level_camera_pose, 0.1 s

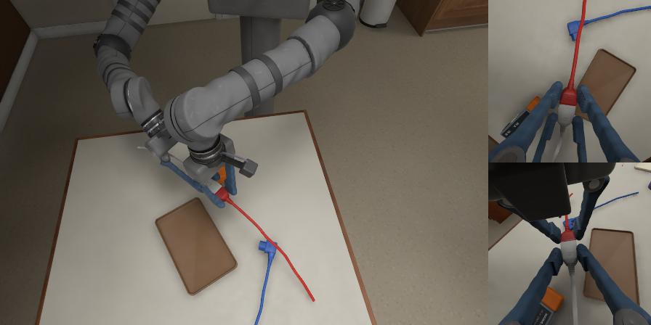R -106 604 316, 59 64 -50, -64 0 -77, 26. L -66 607 281, 11 99 -12, -64 -2 -77, 26. Camera 763, -3 85 52, 100 3 0
R473651329559564450436500423026 L484652320511599488436498423026

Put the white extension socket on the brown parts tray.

R473651329559564450436500423001 L484652320511599488436498423048
